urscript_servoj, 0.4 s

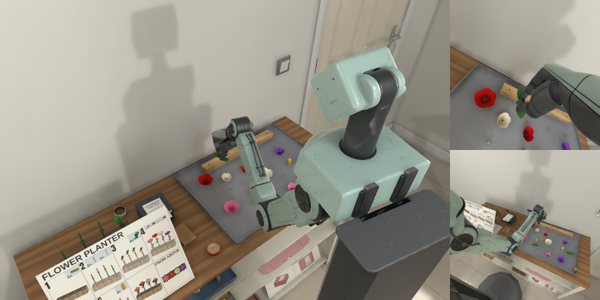R joints 4 26 96 5 -85 -8, 725 -12 141, 0 0 -100, 100 8 0, 1, tips 20 42 148, 22 70 150, 8 53 82, -13 50 74. Torso joints 674. Base. Camera -337 438 1215, 68 -30 -67, -41 -91 -1
servoj([0.0776, 0.4617, 1.6677, 0.0937, -1.4869, -0.1341])
rq_move(253)
set_thumb([0.020, 0.042, 0.148])
set_index([0.022, 0.070, 0.150])
set_middle([0.008, 0.053, 0.082])
set_ring([-0.013, 0.050, 0.074])
set_torso([0.674])
set_base([0.000, 0.000, 0.0000])

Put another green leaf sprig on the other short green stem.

servoj([-0.1575, 0.4368, 1.8016, -0.0572, -1.6017, 0.0765])
rq_move(254)
set_thumb([0.021, 0.045, 0.147])
set_index([0.022, 0.068, 0.149])
set_ring([-0.013, 0.050, 0.073])
set_base([0.000, 0.000, -0.0005])
